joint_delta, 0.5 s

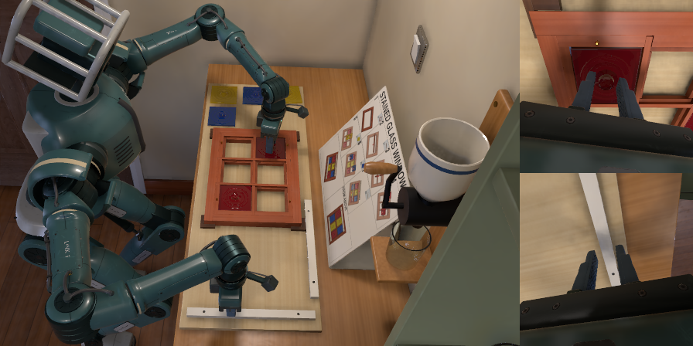R joints 112 76 -110 107 -85 89 -150, 410 -391 64, 0 0 -100, 0 -100 0, 28. L joints 105 31 -111 89 104 -78 42, 505 144 48, 0 0 -100, -22 -97 0, 32. Torso joints 252. Base. Camera 438 -934 1118, 2 67 -74, 100 1 4

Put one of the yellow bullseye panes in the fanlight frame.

L526513499498520482482499 B500500500
